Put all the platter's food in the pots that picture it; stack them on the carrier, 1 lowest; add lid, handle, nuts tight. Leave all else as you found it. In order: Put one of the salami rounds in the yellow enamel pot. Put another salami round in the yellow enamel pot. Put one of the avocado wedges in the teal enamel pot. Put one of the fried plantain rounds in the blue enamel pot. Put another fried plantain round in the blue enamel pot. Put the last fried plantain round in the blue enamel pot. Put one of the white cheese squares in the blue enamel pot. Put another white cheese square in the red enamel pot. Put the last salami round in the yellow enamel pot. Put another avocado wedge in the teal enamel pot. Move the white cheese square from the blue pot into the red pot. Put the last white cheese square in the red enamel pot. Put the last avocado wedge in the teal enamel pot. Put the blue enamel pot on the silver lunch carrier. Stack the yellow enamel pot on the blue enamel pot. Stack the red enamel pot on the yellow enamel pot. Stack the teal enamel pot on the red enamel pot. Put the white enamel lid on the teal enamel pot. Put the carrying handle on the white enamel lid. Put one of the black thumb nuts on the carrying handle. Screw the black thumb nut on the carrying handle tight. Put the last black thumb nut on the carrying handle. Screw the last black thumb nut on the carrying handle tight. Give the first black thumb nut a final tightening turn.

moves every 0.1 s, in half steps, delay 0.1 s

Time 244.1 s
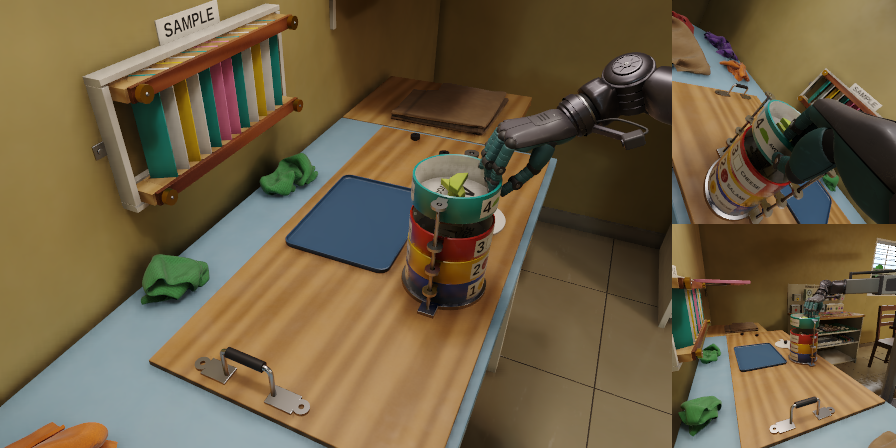C536 R562607422464593496407464489003t515539621i520560622m504554622r488555619l473567608e618569410

R499506498
hold
hold
hold
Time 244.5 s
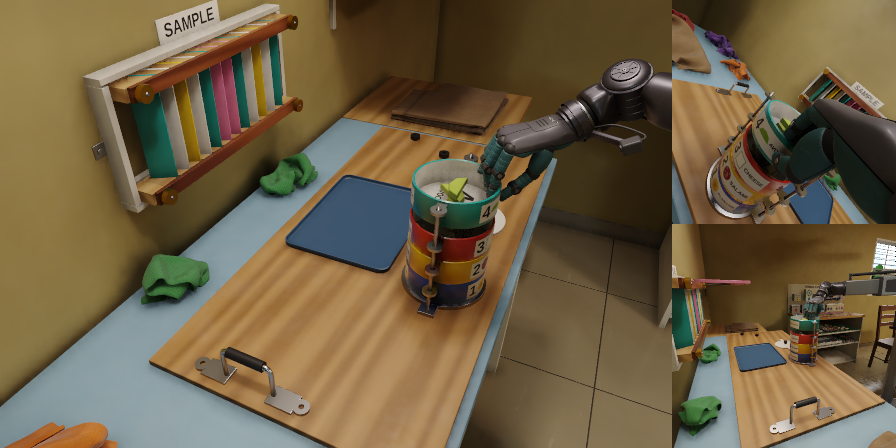C536 R562608422464593496407464489003t515539621i520560622m504554622r488555619l473567608e618570410

R497504500
R497512500
R499516498
R497516497
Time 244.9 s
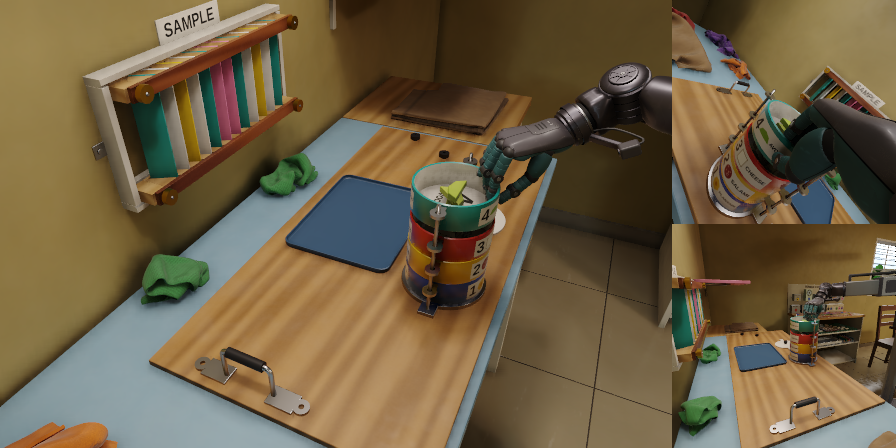C536 R562611422464593496407464489003t515539621i520560622m504554622r488555619l473567608e618572410

R497516497
R497514500
R497508500
Rt499509496i501495499m500498499r500499500l499500500
